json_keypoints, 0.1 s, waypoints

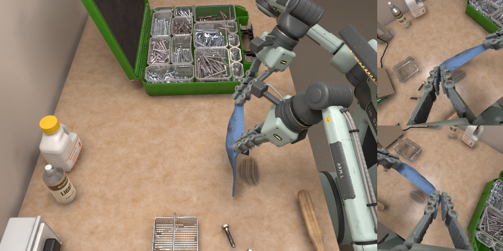R 471 -46 1053, 52 21 -83, 37 -93 0, 6. L 483 107 1054, 51 -24 -83, -41 -91 0, 3. Camera 568 570 1669, 4 -65 -76, -100 -1 -5
{"right": {"points": [408.8, -71.1, 1152.3, 466.1, -33.6, 1052.9, 475.9, -58.0, 1052.9]}, "left": {"points": [422.0, 135.1, 1153.2, 478.4, 96.3, 1053.9, 488.0, 117.4, 1053.8]}}

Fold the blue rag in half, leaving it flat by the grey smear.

{"right": {"points": [349.8, -72.0, 1168.4, 398.7, -33.5, 1064.9, 410.7, -58.3, 1064.9]}, "left": {"points": [348.4, 135.7, 1166.2, 404.4, 99.8, 1065.9, 412.6, 118.1, 1065.9]}}
